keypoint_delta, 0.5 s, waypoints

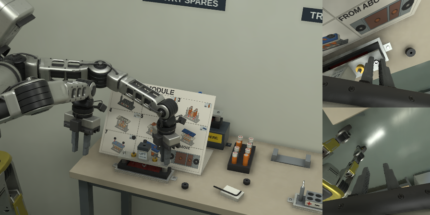R -243 882 1390, -8 98 -15, 88 0 -47, 32. L 40 1003 1524, 0 100 0, 54 0 -84, 13. Base. Camera 1078, 1 46 89, 100 -3 0

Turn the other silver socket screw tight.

R500500500 L498475500505500495495500505 B500500500
